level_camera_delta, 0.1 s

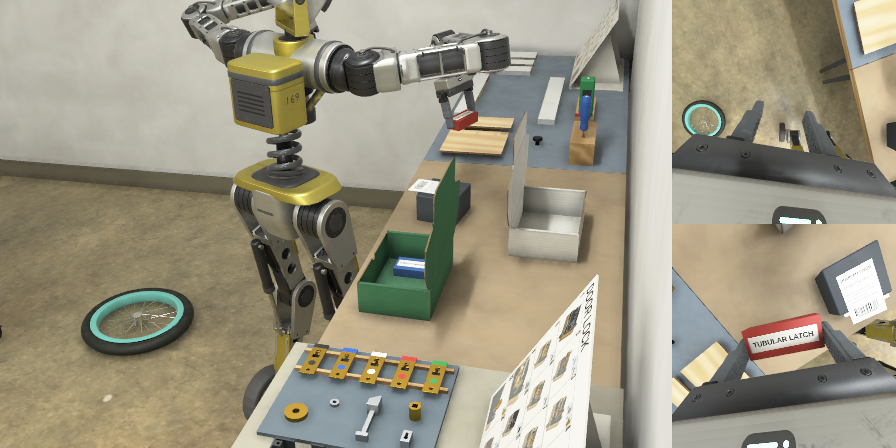R 297 779 2119, 19 97 -18, -67 0 -74, 94. L -117 658 2431, 26 94 21, 63 0 -77, 55. Base. Camera 989, -3 46 89, 100 6 0

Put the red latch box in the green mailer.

R499499499500500500497 L499499498500500500500 B460500500
